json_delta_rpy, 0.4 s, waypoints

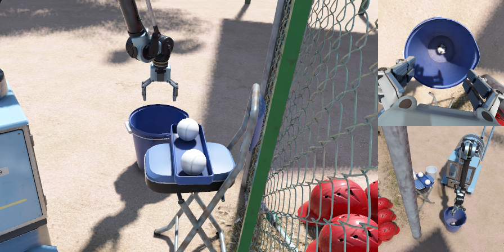R 946 149 362, -1 1 -100, 87 -50 -1, 120. Camera 276 -949 1021, 52 67 -53, 81 -58 6

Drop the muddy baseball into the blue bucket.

{"arm": {"position": {"x": -0.4, "y": 0.0, "z": 41.7}, "rotation": {"roll": 0.0, "pitch": -0.2, "yaw": 0.0}}}
